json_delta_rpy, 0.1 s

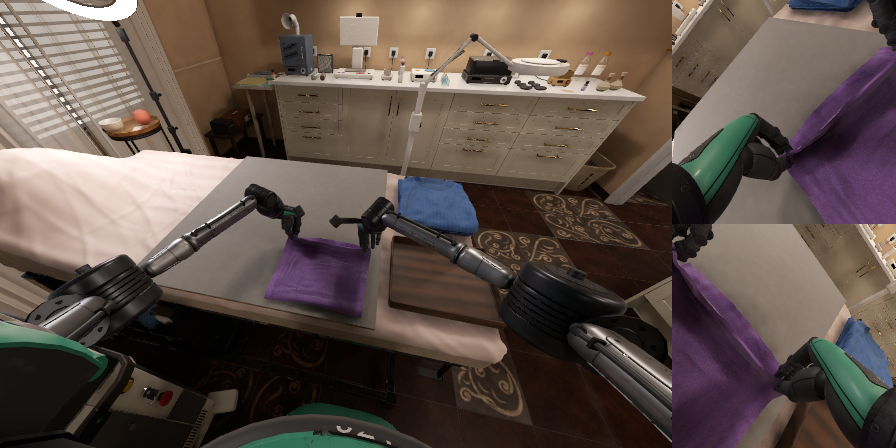R 577 9 839, -14 -9 -99, 96 21 -16, 0, tips 15 39 125, 21 53 126, 4 52 126, -13 47 122, -27 48 110. L 586 254 843, -15 3 -99, -96 23 16, 4, tips 16 -41 124, 21 -57 126, 4 -63 125, -12 -54 122, -27 -56 109. Base. Head 10 42. Camera 100 15 1401, 70 13 -70, 17 -98 -1

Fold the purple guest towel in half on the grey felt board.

{"right": {"position": {"x": 0.3, "y": -0.2, "z": -0.4}}, "left": {"grip": 0.00, "thumb": {"thumb_x": 0.0, "thumb_y": 2.0, "thumb_z": 1.0}, "index": {"index_x": 0.0, "index_y": -1.0, "index_z": 0.5}, "middle": {"middle_x": -0.3, "middle_y": -1.3, "middle_z": 0.8}}}
